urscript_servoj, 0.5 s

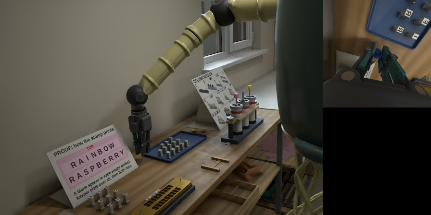R joints 93 0 50 80 102 52 -35, 736 159 60, 1 0 -100, -95 -32 -1, 18. Torso joints 805. Camera -252 756 558, 78 -56 -27, -60 -79 -8
servoj([1.6310, 0.0079, 0.8749, 1.3883, 1.7874, 0.9027, -0.6082])
rq_move(214)
set_torso([0.805])

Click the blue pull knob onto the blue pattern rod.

servoj([1.7241, 0.1931, 0.8671, 1.5586, 1.7689, 0.9126, -0.7657])
rq_move(234)
